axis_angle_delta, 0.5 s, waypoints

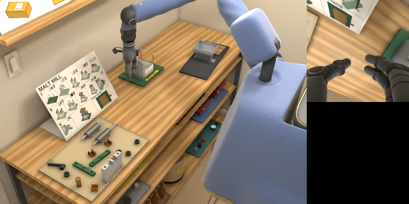R 814 -300 178, 2 -2 -100, 41 -91 2, 32, tips 0 -28 176, 15 27 178, -15 27 178. Base. Camera -147 1031 1297, 41 -67 -63, -85 -53 1

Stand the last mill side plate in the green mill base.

position: -9.0 18.7 -1.2; rotation: 0.02 0.03 1.00 24.5; gripper: 3.2; thumb: 0.0 0.0 0.0; index: 0.0 -0.1 0.0; middle: 0.0 0.0 0.0
base: 0.0 0.0 0.0
